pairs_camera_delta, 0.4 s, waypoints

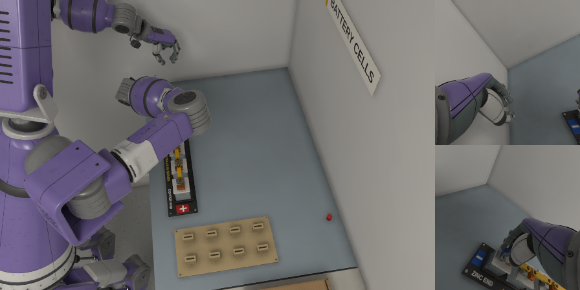R -154 -74 1376, 5 57 82, 99 -15 4, 7, tips 15 36 125, 25 58 126, 6 59 125, -10 42 57. L -169 -289 1362, 4 58 81, -91 36 -22, 18, tips 15 -30 124, 23 -63 125, 6 -63 126, -10 -40 66. Base. Camera 1179, -4 -58 -82

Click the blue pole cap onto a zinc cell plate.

R: position x=+0 y=+0 z=+0 grip=+7 thumb thumb_x=+0 thumb_y=-4 thumb_z=+0 index index_x=+0 index_y=+4 index_z=+0 middle middle_x=+0 middle_y=+4 middle_z=+0 ring ring_x=+0 ring_y=+0 ring_z=+0 | L: thumb thumb_x=+0 thumb_y=+0 thumb_z=+0 index index_x=+0 index_y=+0 index_z=+0 middle middle_x=+0 middle_y=+0 middle_z=+0 ring ring_x=+0 ring_y=+0 ring_z=+0 | base forward=+0 left=+0 turn_left=+0.0
